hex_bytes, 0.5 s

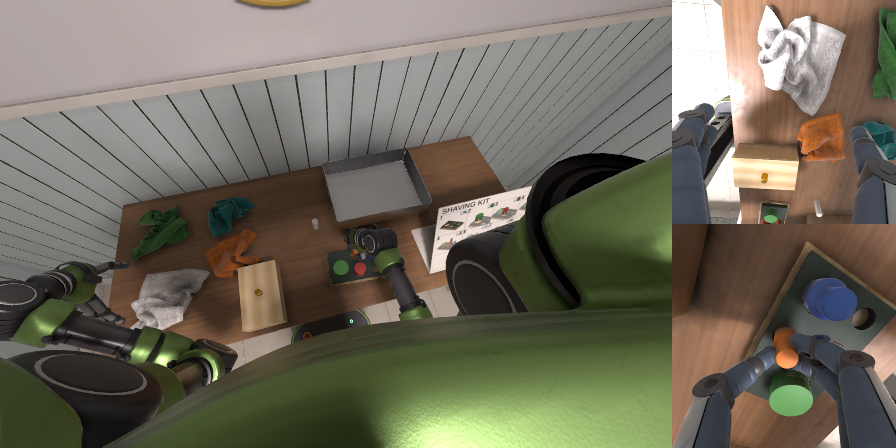R 74 866 300, -1 100 0, 71 1 -70, 11, tips 0 -14 145, 12 14 147, -12 14 146. L -567 647 111, 0 100 0, -23 0 97, 126, tips 0 75 145, 12 -74 147, -12 -74 147. Base. Camera 935, 0 90 43, 100 0 0

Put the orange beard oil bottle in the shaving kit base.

8018007F4800800800CE08007308288008C88268008BB81F8028047FE800800800000800800800800800800800800800800800800
